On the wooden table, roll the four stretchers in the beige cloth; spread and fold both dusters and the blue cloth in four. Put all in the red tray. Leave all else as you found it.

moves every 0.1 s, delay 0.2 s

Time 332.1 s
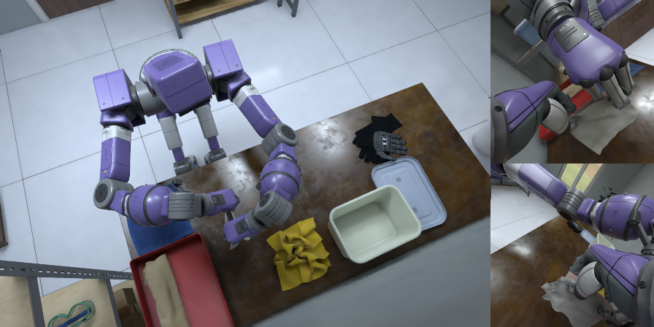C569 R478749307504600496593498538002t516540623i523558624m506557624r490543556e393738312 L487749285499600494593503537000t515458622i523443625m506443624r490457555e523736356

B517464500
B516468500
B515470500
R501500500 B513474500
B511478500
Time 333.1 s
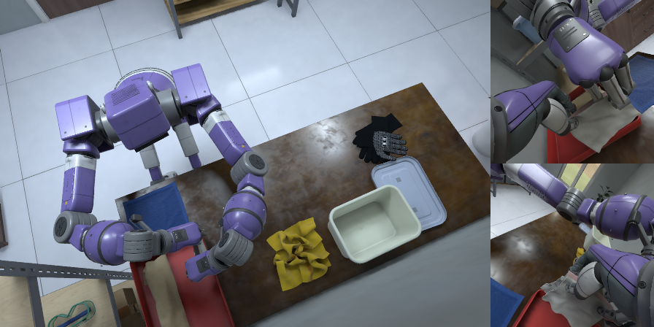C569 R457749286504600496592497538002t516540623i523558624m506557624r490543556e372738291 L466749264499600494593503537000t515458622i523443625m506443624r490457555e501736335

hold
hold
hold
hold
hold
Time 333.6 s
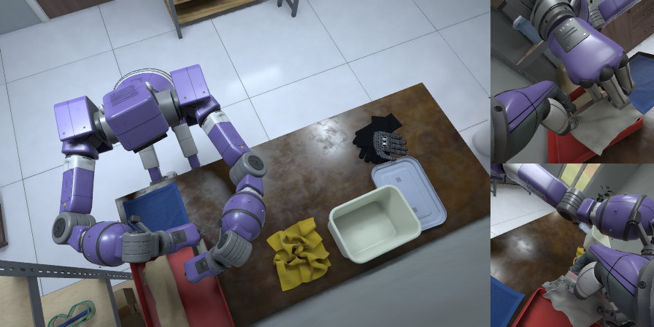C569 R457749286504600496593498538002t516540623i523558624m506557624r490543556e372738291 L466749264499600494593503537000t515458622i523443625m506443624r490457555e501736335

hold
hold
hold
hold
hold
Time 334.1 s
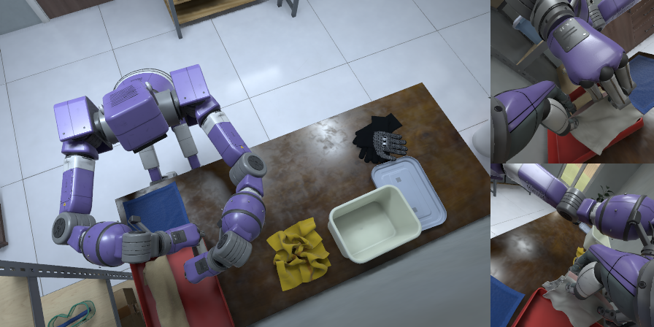C569 R457749285504600496593498538002t516540623i523558624m506557624r490543556e372738291 L466749264499600494593503537000t515458622i523443625m506443624r490457555e501736335

hold
hold
hold
hold
hold
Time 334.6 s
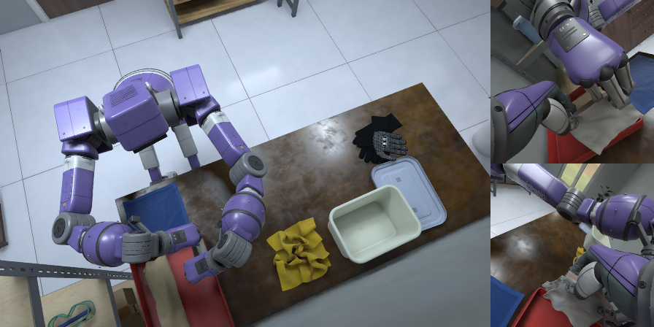C569 R457749285504600496593498538002t516540623i523558624m506557624r490543556e372738291 L466749264499600494593503537000t515458622i523443625m506443624r490457555e501736335

hold
hold
hold
hold
hold
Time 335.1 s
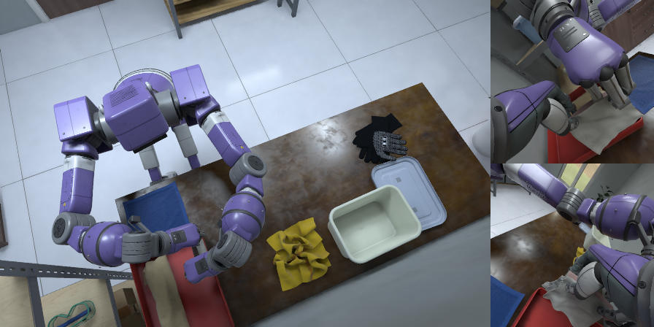C569 R457749285504600496593498538002t516540623i523558624m506557624r490543556e372738291 L466749264499600494593503537000t515458622i523443625m506443624r490457555e501736335

R505500501 L505500501
R512500502 L511500502
R518501503 L518501502
R521502503 L521502503
R520503503 L521503504
R519504504 L520504504
R518505505 L517505504
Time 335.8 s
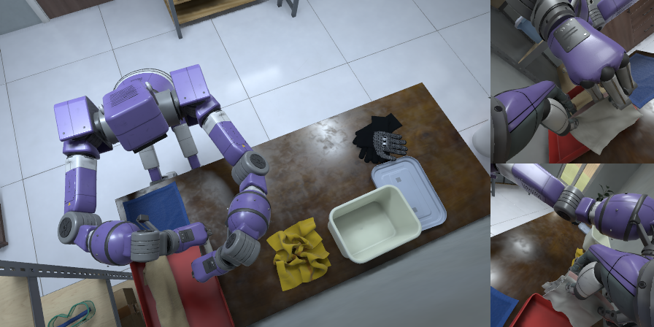C569 R465750287504600496592498538002t516540623i523558624m506557624r490543556e380737292 L474749265499600494593503537000t515458622i523443625m506443624r490457555e505737338

R516506505 L516506504
R515510505 L515510505
R514514505 L514514505
R511518504 L511518505
R507519503 L507519503
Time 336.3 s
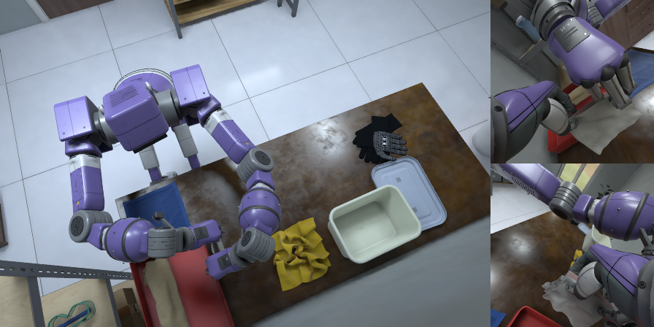C569 R473753289504600496592498538002t516540623i523558624m506557624r490543556e386738293 L482753267499600494593503537000t515458622i523443625m506443624r490457555e509740341

R501520501 L502520501
R496520499 L496520498
R492519497e487510498 L491520497
R489518496 L489519496
R487514495500500499500 L487514495500500499500
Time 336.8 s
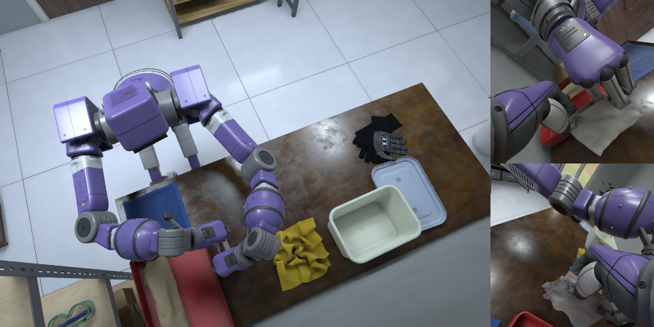C569 R475763290504600496593498538002t516540623i523558624m506557624r490543556e384744293 L484763268499600494593503537000t515458622i523443625m506443624r490457555e510746343

R486511494 L486511494
R485508493 L484507493500500499500
R483507493501500499500 L483506493e493500494
R481506493 L481506493501500499500e492498493
R479505492501500499500 L480506492
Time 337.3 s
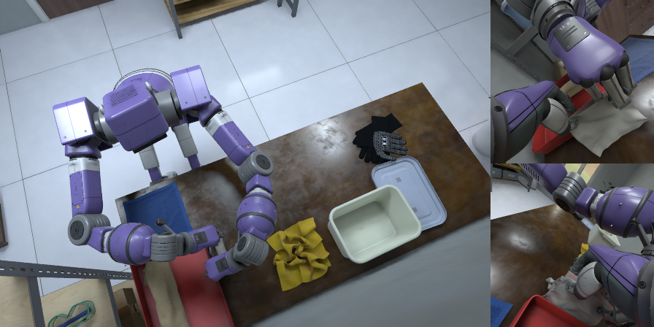C569 R468770287505600496592497538002t516540623i523558624m506557624r490543556e376749292 L476770265500600494593502537000t515458622i523443625m506443624r490457555e507749340

R480506492500500499500 L480506492500500499500
R481506492500500499500 L481506492500500498500
R482507493501500499500 L482507493
R482508493501500499500 L482507493500500499500
R483508493500500499500 L482509493500500499500
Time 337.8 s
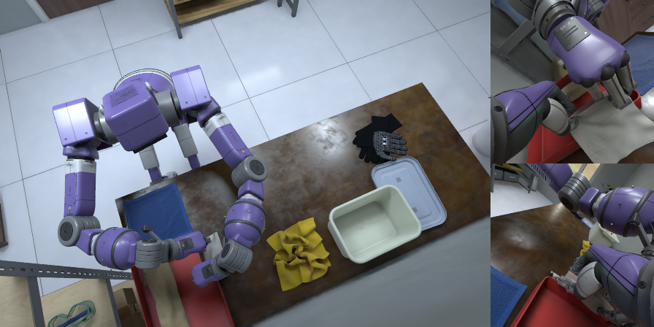C569 R457773283508600497592494538002t516540623i523558624m506557624r490543556e366753292 L466773260503600495593499537000t515458622i523443625m506443624r490457555e501749336

R483509492500500499500 L482509493500500499500
R482509492501500499500 L483509493500500499500
R483510493501500499500 L484509493501500499500
R486508495 L486508494501500499500
R491505497500500499500 L490505496500500499500
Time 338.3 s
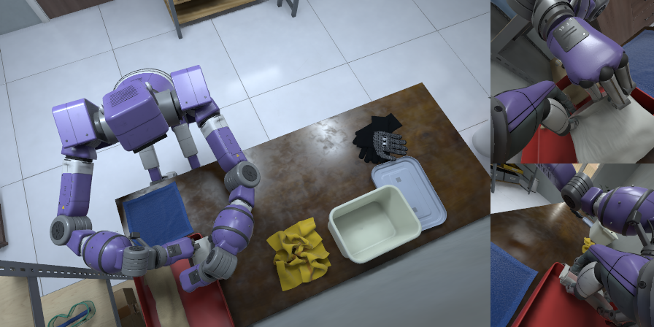C569 R448778279510600498592492538002t516540623i523558624m506557624r490543556e358757294 L458778257505600496593497537000t515458622i523443625m506443624r490457555e495750332

R496502498
R499501499 L499501500
hold
hold
hold
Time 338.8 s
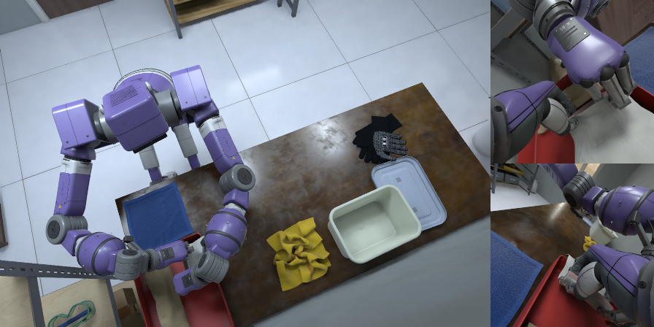C569 R445779278511599498592491538002t516540623i523558624m506557624r490543556e356758294 L454780256506600496593496537000t515458622i523443625m506443624r490457555e493750331

hold
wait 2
R498501499 L497501499
R495503498500500499500 L495503498500500499500
R492506497e490501502 L492505497
R490507497501500499500 L491506496500500499500
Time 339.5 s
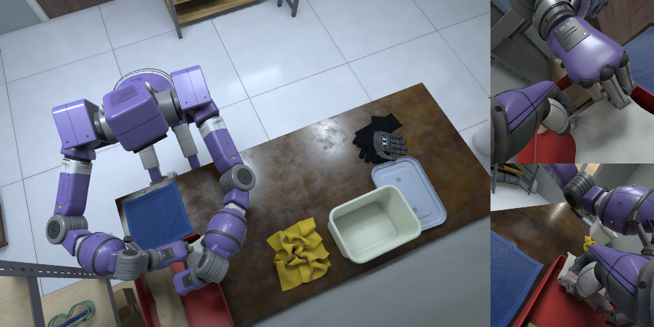C569 R445780277511599498592491538002t516540623i523558624m506557624r490543556e355758294 L453780255506600496593496537000t515458622i523443625m506443624r490457555e492750331

R490507497 L490507496501500499500
R490508496501500499500 L490508496
R490508496500500499500 L491508496500500498500
R491508496500500499500 L491508497
R491508497500500499500 L491508497500500499500
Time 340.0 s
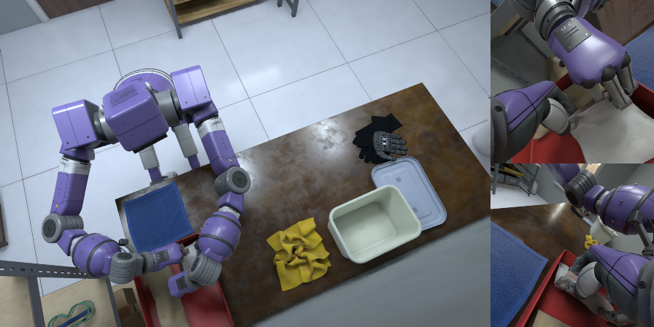C569 R439784275513599499592488537002t516540623i523558625m506557624r490543556e350760296 L449784253508600497593493537000t515458622i523443625m506443624r490457555e487751329

R491509497 L491509497
R492509497500500499500 L491509497500500499500
R493509497 L492509497
R492509496501500499500 L492510497501500499500
R492510497 L493510497
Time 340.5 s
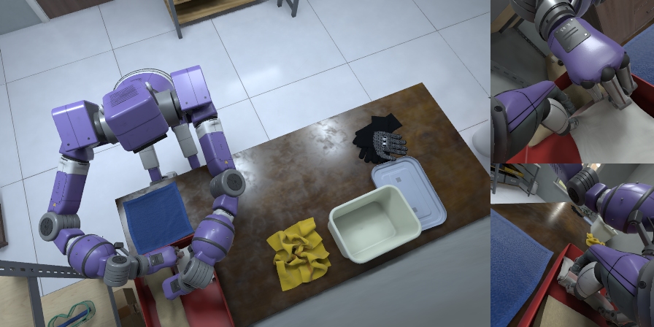C569 R435788274514599499592487537002t516540623i523558625m506557624r490543556e346762298 L444788252510599497592492537000t515458622i523443625m506443624r490457555e483752328

R494508498 L495508497500500499500
R497506498 L496506498
R498503499
hold
R500500500500500499500
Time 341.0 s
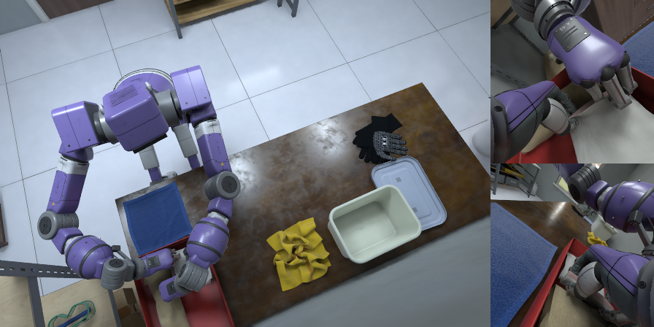C569 R432792273515599500592486537002t516540623i523558625m506557624r490543556e344764299 L441792251511599498592491537000t515458622i523443625m506443624r490457555e480752327

hold
hold
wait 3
R499499500t500505498i500496499m500498499r500499502 L499499500t501496499i500503499m500503499r500501502
Rt500497500i500501500m500502500r500497506 Lt500504501i500498500m500498500r500503506
R499498500t499491502i500504501m500505501r500499507 L498498499t500510502i501495501m500495501r500501507
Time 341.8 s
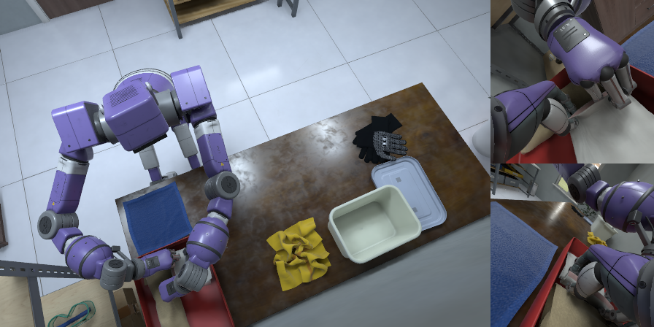C569 R432792273516599500592485537002t516540623i523558625m506557624r490543556e344764299 L441792251511599498592491537001t515458622i523443625m506443624r490457556e480752327

R498498499t499491502i500505501r500499506 L498498499t499510502r500502508
R497498499t500490501i500507500m501506501r500499505 L497498499t499511501i500493501m500493501
R496498499t500496500i500503500m500502500 L496498499t500504500i500497500m500497500
R496496499t500494500i500506500m500506500 L496496499t500506500i500492500m500493500
R496494498t500498500i500502500m500503500 L496494499t500502500i500497500m500497500
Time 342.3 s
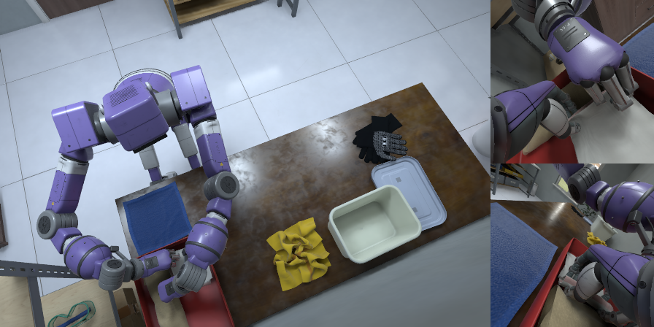C569 R431791272516599500592485537019t515530624i523564625m506564625r490540565e343764299 L440791250511599498592491537019t515470624i524437625m506436625r490460565e479752326

R496490498t500494500i500506500m500506500 L496490498t500506500i500493500m500492500
R496486499t500498500i500502500m500502500 L496486498t500503500i500498500m501496501
R498481500t500494500i500506500m500506500 L497481500t500506500i500495500m500494500
R500478501t500497500i500502500m500502500 L499478502t500503500i500498500m500499500
R502473504t500494500i500505500m500505500e501486495 L502473504t500506500i500495500m500496500e506485500
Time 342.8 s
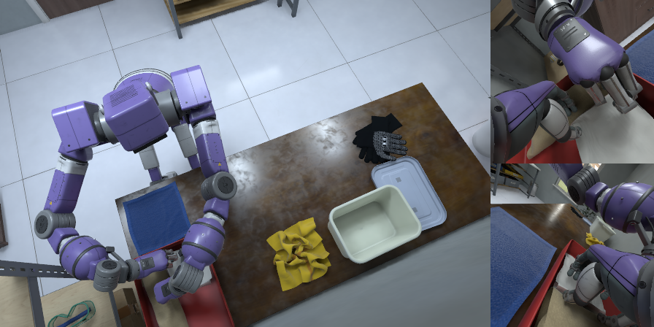C569 R429786272516599500592485537030t515524624i523570625m506570625r490540566e342761298 L438786250511599498592491537032t515476624i524430625m506429625r490460566e477748325

R502470507t500497500i500502500m500502500 L503470506t500503500i500498500m500498500
R502473507t500496500i500504500m500504500 L503473507t500504500i500496500m500496500
R502480506 L502480506
R502489503 L502490503
L501497501
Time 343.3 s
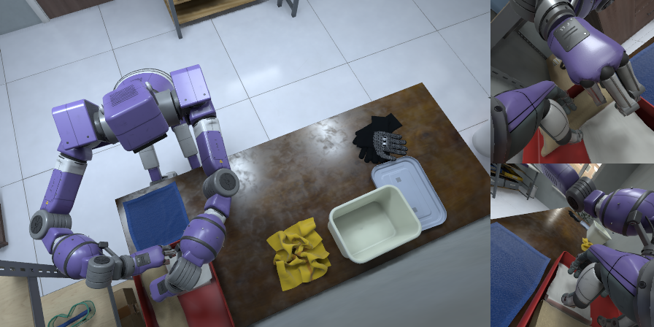C569 R430773274516599500592485537042t514518624i523575625m506575625r490540566e343755296 L439772252511599498592491537043t515482624i524424625m506424625r490460566e481742325

hold
hold
B500501500
B499504500
B498508500
B497513500
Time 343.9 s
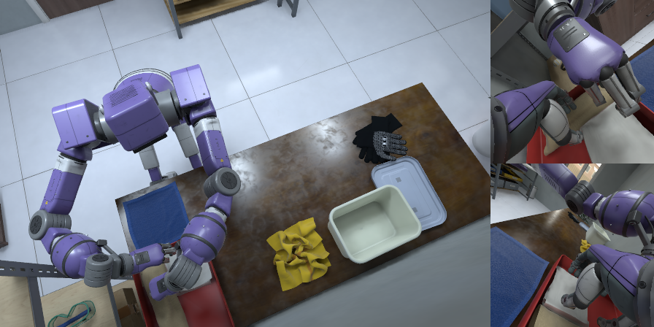C569 R431771275516599500592485537044t514517624i523577625m506577625r490540566e344755296 L440771253511599498592491537045t514483624i524423625m506423625r490460566e481742326

B496517500
B496521500
B495525500
B494529500
B493532501
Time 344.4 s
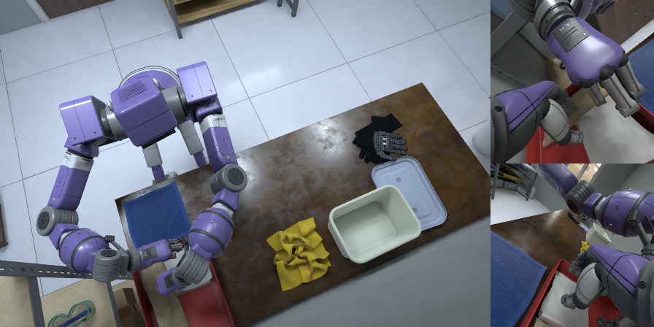C569 R438771279516599500592485537044t514517624i523577625m506577625r490540566e352755301 L447771257511599498592490537045t514483624i524423625m506423625r490460566e490742331

B492534501
B492536500
B492538500
B492538500
B492539500
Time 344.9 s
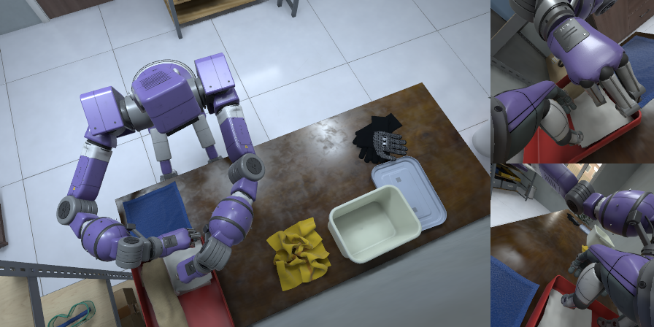C569 R455771290516599500592485537044t514517624i523577625m506577625r490540566e368755311 L464771268511599498592491537045t514483624i524423625m506423625r490460566e506742341

B492540500
B491540500
B492538501
B492536501
B493534500
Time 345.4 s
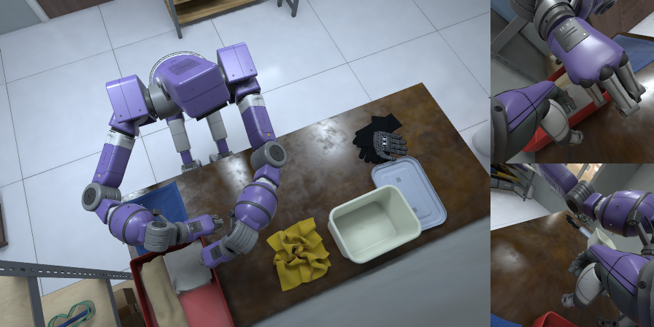C569 R472771300516599500592485537044t514517624i523577625m506577625r490540566e386755322 L481771278511599498592491537045t514483624i524423625m506423625r490460566e524742351

B493532500
B493530500
R500500500 B494527500
B495523500
B496519500
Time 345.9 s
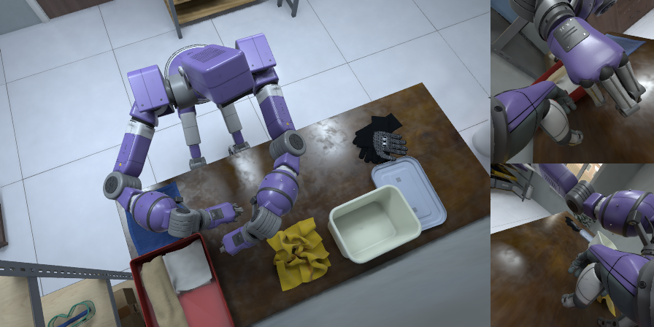C569 R486771309516599500591485538044t514517624i523577625m506577625r490540566e401755331 L496771287511599498592491537045t514483624i524423625m506423625r490460566e538742360

R499500499 B497515500
B498511500
B499506500
hold
hold
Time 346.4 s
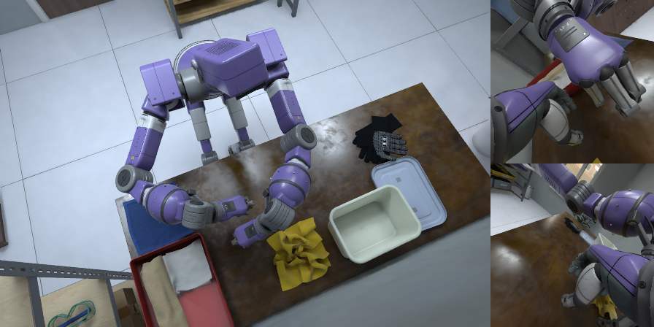C569 R494771313516599500592485538044t514517624i523577625m506577625r490540566e407755334 L503771291511599498592491537045t514483624i524423625m506423625r490460566e544742364

hold
hold
hold
R499500500501501500500 L506497506500498502500
R498500499502503499500t501499500i500501500m500501500 L514495512500496503500t501501500i500499500
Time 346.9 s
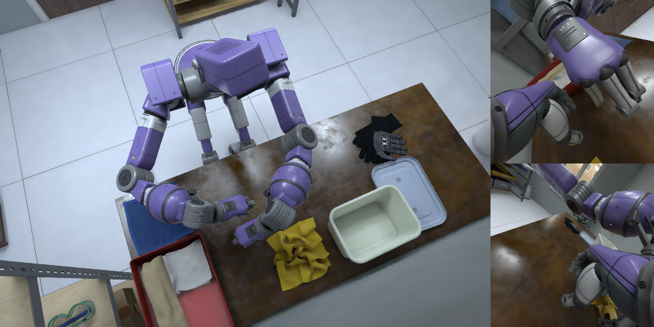C569 R494771313516599500591485538044t514517624i523577625m506577625r490540566e407755334 L503771291511599498592491537045t514483624i524423625m506423625r490460566e544742364

R498500499502505499500 L522493519499493505500
R497500499503505498500 L526491523499491506500m500499500
R497500499503506498500 L529491526500491507500t500501500
R498500499503506498500t500499500 L529493526500491507500
R501500499502507498500 L529496527500491507500
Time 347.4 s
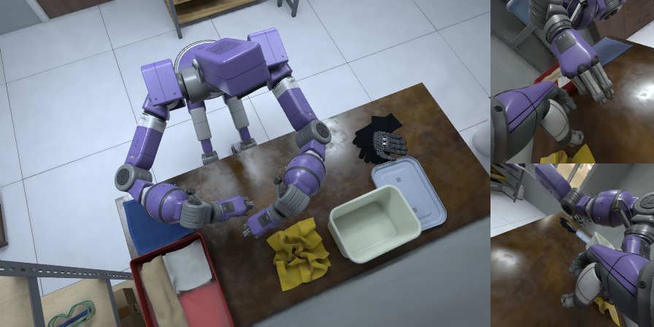C569 R493771313518598503594481529046t515516624i523577625m506577625r490540566e404756335 L514767301502600497587499549046t515484624i524422625m506422625r490460566e561748373

R503501498502508497500i500501500m500501500 L529499527499490505500t500501500
R510502493501510496500 L531501529499489504500e534510535
R518503489500512496500 L532502531499489502500i500499500m500499500
R528505484500512495500 L534503533499489502500
R533506480500512495500t500499500 L533504533499489502500
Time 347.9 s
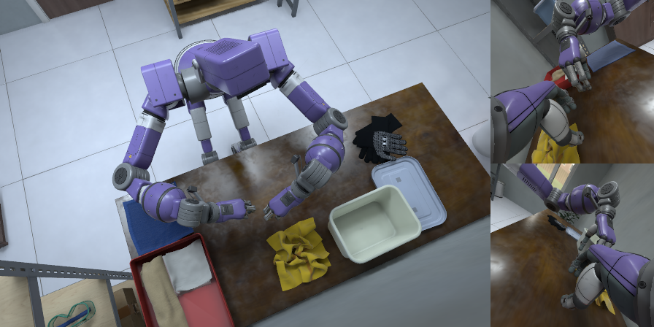C569 R498772309525597502596475511047t515516624i523578625m506578625r490540566e403758336 L531766317495600494575508566048t515485624i524422625m506421625r490460566e579755390

R537508477500513495500 L533504532499489502500
R538508477500513495500i500501500m500501500 L531504531499489501500t500501500
R538508477500513495500 L528504528499489501500
R534509478499512496500 L525504525499489502500
R527510482499511496500e518503498 L519503519499489502500
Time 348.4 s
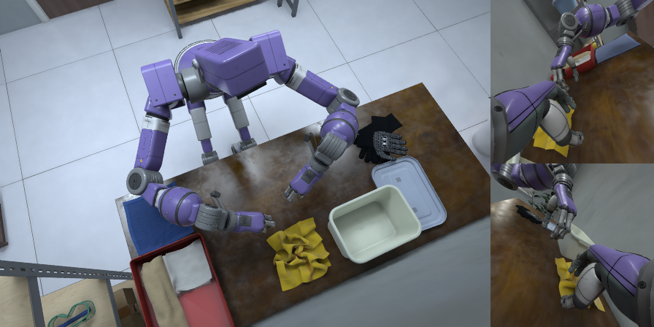C569 R516775299533594497594467492049t515515624i523579625m506579625r490540566e416761334 L545768332494599490562512578049t515485624i524421625m506421625r490460566e592758413

R521510486499510496500 L514502515499490501500
R515511488499507497500 L510500511499493501500
R512513491 L508500508500496500500
R510516492 L507500506500497500500
R508518493 L506501506501497500500
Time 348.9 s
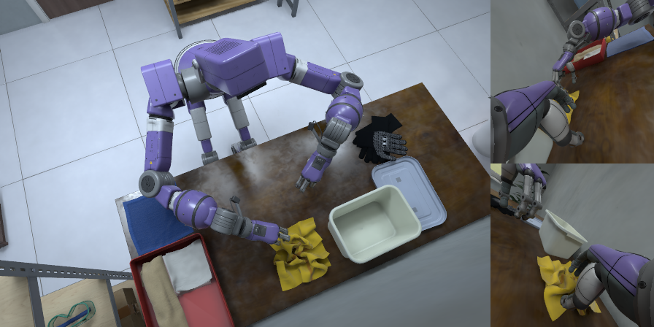C569 R527781291537593492590462479049t515515624i523579625m506579625r490540566e424763333 L553769340493599487549514586049t515485624i524421625m506421625r490460566e595756427

R506520494 L505500505500496500500
R505520495 L504500504500497500500
R503517497 L502500502500497500500
R502511499 L501500501
R500506499
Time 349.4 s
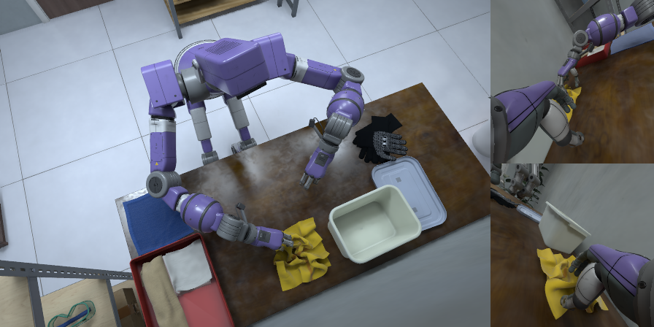C569 R530790288537593491590462479049t515515624i523579625m506579625r490540566e429767335 L555769342494599487544514589049t515485624i524421625m506421625r490460566e596755431

hold
R500500500
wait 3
R500499500
hold
hold
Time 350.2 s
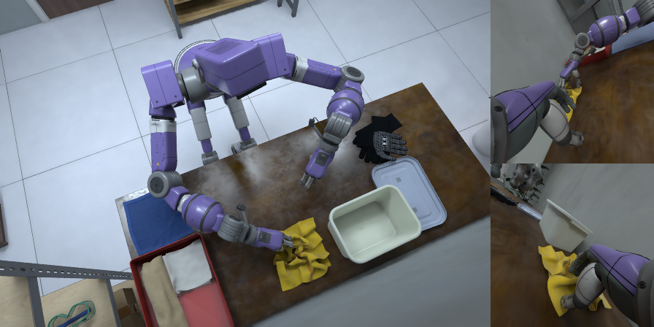C569 R530791288537593491590462479049t515515624i523579625m506579625r490540566e429768335 L555769342494599487544514589049t515485624i524421625m506421625r490460566e596754431

hold
R500501499
R500504499
R500505500
R501505500
R501504500
R501504500
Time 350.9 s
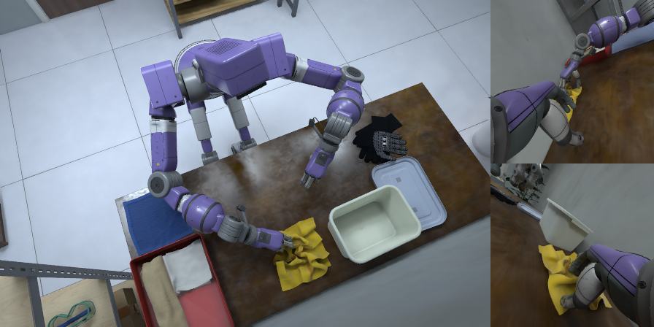C569 R530793288537593491590462479049t515515624i523579625m506579625r490540566e429768335 L555769342494599487544514589049t515485624i524421625m506421625r490460566e596754431

R498504501
R493503502
R488503503t500497501
R487504503
R487505503t500495501
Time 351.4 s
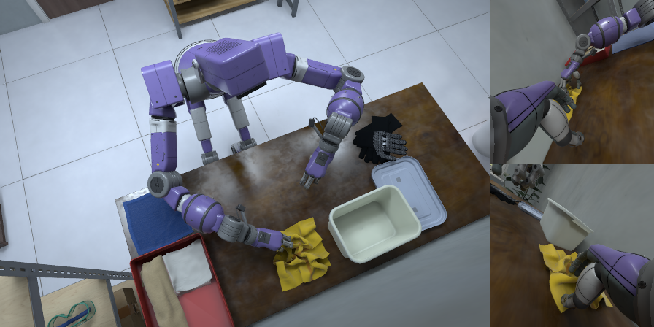C569 R528793288537593491590462479047t515518624i523579625m506579625r490540566e427769336 L555769342494599487544514589049t515485624i524421625m506421625r490460566e596754431

R487506503t500493500
R487506503t500491500
R487506503t500489501
R487507503t500488501
R486507503t500487501
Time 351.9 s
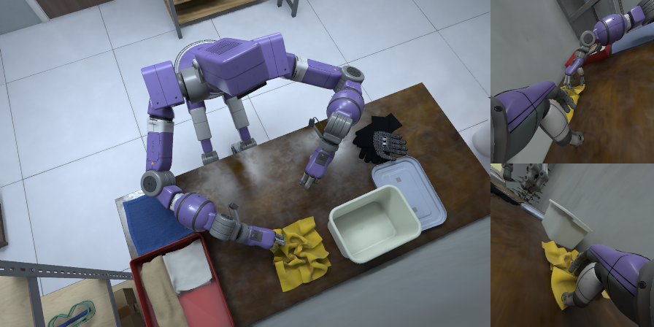C569 R522793290537592491590462479044t515521624i523579625m506579625r490540566e420770337 L555769342494599487544514589049t515485624i524421625m506421625r490460566e596754431

R489507502t499485501 L500500499
R493507501t499484501
Rt499483501
Rt499483500
Rt500482500
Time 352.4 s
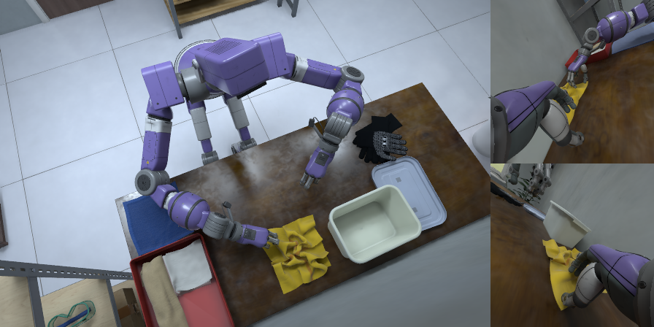C569 R518793291537592491590462479045t515519624i523579625m506579625r490540566e417771337 L555769342494599487544514589049t515485624i524421625m506421625r490460566e596754431

hold
Rt500483500
Rt500483500
R500509500501500503500t500482500
R502508499503502507500
R503507498504503510500
R503508499504502512500t500483499
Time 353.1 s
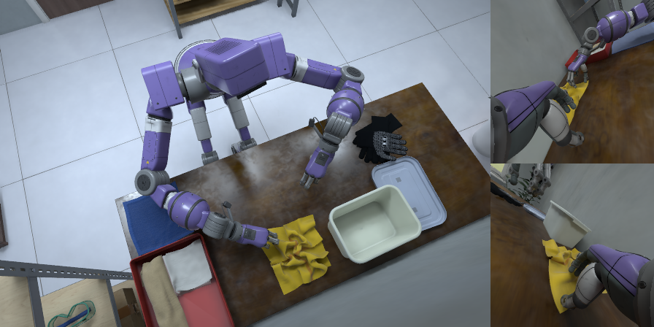C569 R518793291535593491591464479049t515516624i523579625m506579625r490540566e418769336 L555769342494599487544514589049t515485624i524421625m506421625r490460566e596754431

R502508499503501513500t500487499
R502509499503501513500t500504500i500497500m500497500r500500499
R502509499503500512500t501515499i500495499m500495499r500500497
R502508499503500512500t501520499i500493500m500494499
R503507500503500510500t501517499i500495500m500495499r500500497
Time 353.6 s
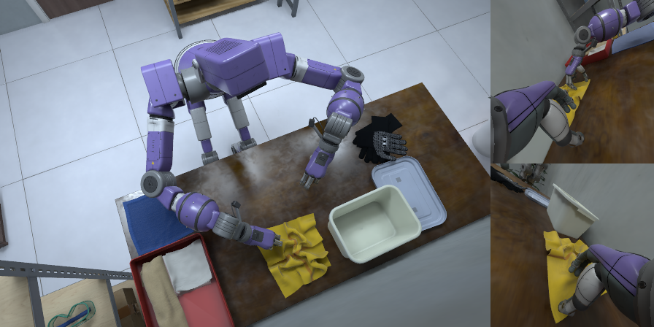C569 R519794290514599497596486474055t515507624i523578625m506578625r490540566e427762333 L555769342494599487544514589049t515485624i524421625m506421625r490460566e596754431

R502505500502500506500t501509499i500496500m500496500r500500497
Rt500503500i500496500m500496500
Rr500500497
Rt500499500r500501498
Rm500499501
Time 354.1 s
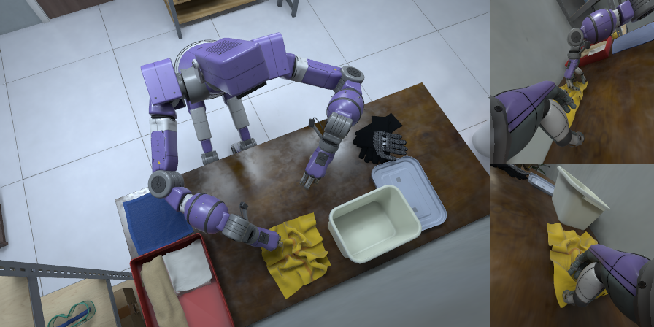C569 R519796290501600500597499474030t515525623i523570625m506570624r490540561e432759332 L555769342494599487544514589049t515485624i524421625m506421625r490460566e596754431

Rt500498501r500501501
Rr500500502
R500503500r500500503
R499504500i500499500m500499500
R500504500r500500502
R501504499t500496500i500503500m500503500r500500502
R502504499i500505500m500505500r500499503
R502504499t500495500i500506500m500506500r500499503
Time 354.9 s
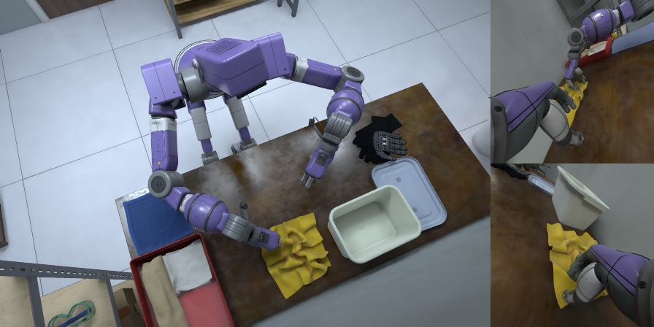C569 R519796290502600500597499474029t515524624i523568625m506568625r490541563e432759332 L555769342494599487544514589049t515485624i524421625m506421625r490460566e596754431

R502504499t500498501i500502500m500501500
R502504499
R503504499t500503500i500497500m500497500
R503504499t500505500i500498500
R503504499t501511498i500496500m500496499r500501498
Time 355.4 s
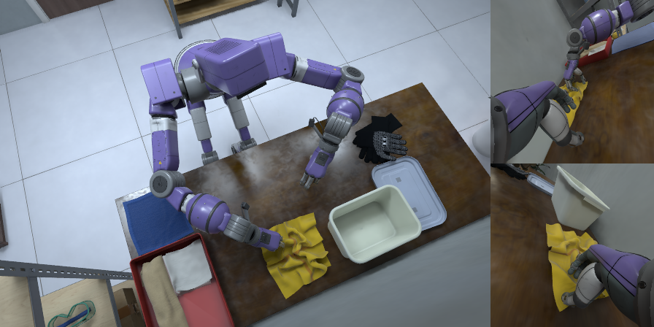C569 R520796290501600500597499474037t515520624i523573625m506572625r490540566e434759332 L555769342494599487544514589049t515485624i524421625m506421625r490460566e596754431

R503504499t501516497i500494499m500494498r500500497
R503504499t501514497r500500497
R503503499t501510498i499495499m500495499r500500497
R503503499i499496500m500496500r500500497
Rt500503500i500497500r500500497
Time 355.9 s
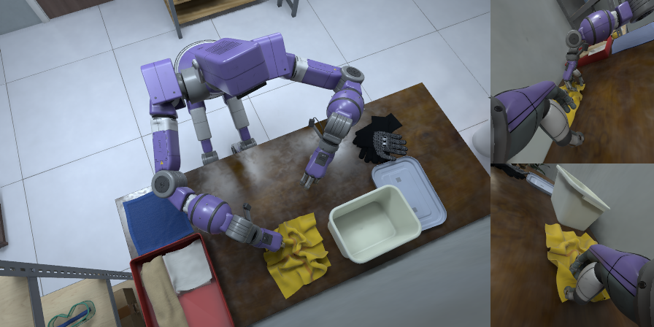C569 R522796290502600500597499475015t516536622i523566624m506565623r490540563e435759332 L555769342494599487544514589049t515485624i524421625m506421625r490460566e596754431

R502503499t500503500i500497500m500497500r500500497
R502504499t500504500i500497500m500497500r500501497
R502504499t500504499i500497499m500497499
R502504499t500504499i500497500m500497500r500501498
R502504499m500497500r500501498
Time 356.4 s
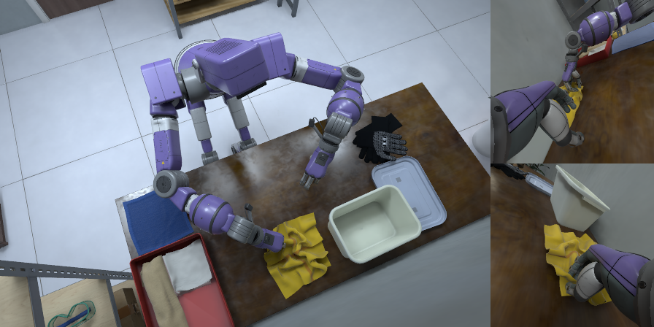C569 R523796289502600500597498475004t517541621i523560624m506560623r490541558e437759332 L555769342494599487544514589049t515485624i524421625m506421625r490460566e596754431

hold
Rt500504499i500498500m500498499r500501499
hold
Ri500498500m500498500
Rt500505499
hold
Ri500497499m500498499
R499503500t500506498m500497499
R499500500
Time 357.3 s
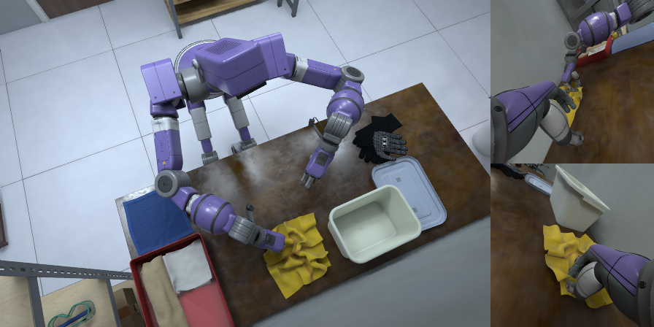C569 R524796289502600500597498475000t516543622i523557624m506556623r490543556e438759332 L555769342494599487544514589049t515485624i524421625m506421625r490460566e596754431

R499495501
R498490501i499496499
R496487502
R494489504499501499500
R490492506t500506498m499497499
R484494510500501498500
